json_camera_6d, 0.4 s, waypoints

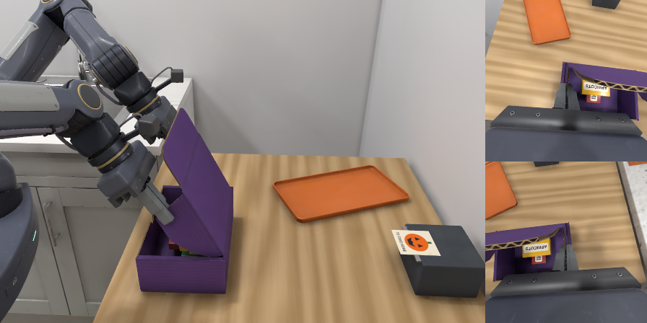R -128 88 727, 55 74 38, -7 49 -87, 2. L -117 -14 912, 55 74 39, -1 47 -88, 2. Base. Camera 596, 0 -88 -48
{"right": {"position": [-0.128, 0.088, 0.727], "rotation": [0.831, -0.452, -0.325, -0.071, 0.493, -0.867], "gripper": 0.002}, "left": {"position": [-0.117, -0.014, 0.912], "rotation": [0.832, -0.484, -0.272, -0.014, 0.471, -0.882], "gripper": 0.002}, "base": [0.000, 0.000, 0.000]}

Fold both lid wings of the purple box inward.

{"right": {"position": [-0.151, 0.117, 0.743], "rotation": [0.628, -0.658, -0.415, -0.063, 0.489, -0.870], "gripper": 0.000}, "left": {"position": [-0.140, 0.015, 0.930], "rotation": [0.626, -0.680, -0.383, -0.029, 0.470, -0.882], "gripper": 0.000}, "base": [0.000, 0.000, 0.000]}
